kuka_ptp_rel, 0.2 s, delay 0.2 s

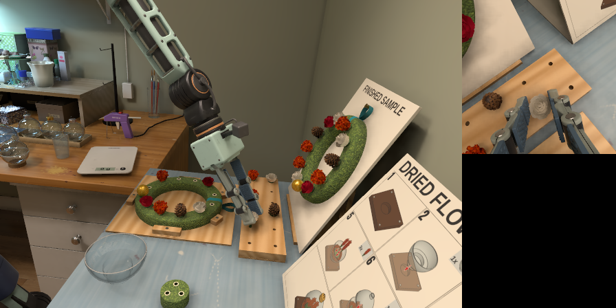R joints -24 51 -28 101 -29 12 -98, 644 -86 40, 40 -40 -82, -70 -71 0, 28. Torso joints 394. Camera 415 -603 410, 30 87 -40, 95 -29 7

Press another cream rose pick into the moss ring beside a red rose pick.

PTP_REL {A1 -4.69, A2 -2.17, A3 -0.84, A4 1.53, A5 0.12, A6 2.70, A7 2.40}
GRIP(25.3)
